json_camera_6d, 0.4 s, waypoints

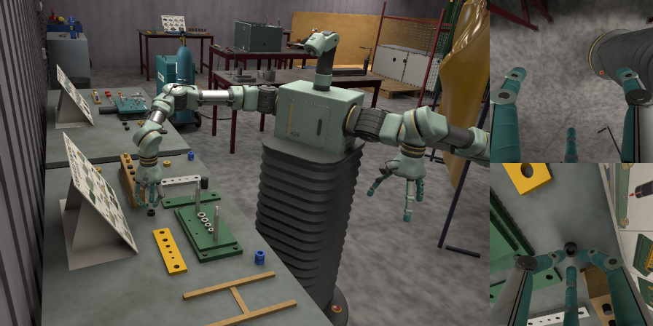R -331 137 1352, -6 91 41, -88 -25 41, 23, tips 0 -19 146, 18 10 147, -17 10 147. L 440 111 1104, -7 91 41, -81 -29 50, 142, tips 0 82 147, 71 -41 147, -71 -41 147. Base. Camera 753, 7 -91 -41
{"right": {"position": [-0.331, 0.137, 1.352], "rotation": [-0.472, 0.338, -0.814, -0.879, -0.247, 0.407], "gripper": 0.023, "thumb": [0.000, -0.019, 0.146], "index": [0.018, 0.010, 0.147], "middle": [-0.017, 0.010, 0.147]}, "left": {"position": [0.440, 0.111, 1.104], "rotation": [-0.578, 0.300, -0.759, -0.813, -0.291, 0.504], "gripper": 0.142, "thumb": [0.000, 0.082, 0.147], "index": [0.071, -0.041, 0.147], "middle": [-0.071, -0.041, 0.147]}, "base": [0.000, 0.000, 0.000]}

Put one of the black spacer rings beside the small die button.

{"right": {"position": [-0.332, 0.144, 1.354], "rotation": [-0.473, 0.335, -0.815, -0.879, -0.248, 0.407], "gripper": 0.039, "thumb": [0.000, -0.029, 0.147], "index": [0.025, 0.014, 0.147], "middle": [-0.025, 0.014, 0.147]}, "left": {"position": [0.440, 0.111, 1.104], "rotation": [-0.578, 0.300, -0.759, -0.813, -0.290, 0.504], "gripper": 0.142, "thumb": [0.000, 0.082, 0.147], "index": [0.071, -0.041, 0.147], "middle": [-0.071, -0.041, 0.147]}, "base": [0.000, 0.000, 0.000]}
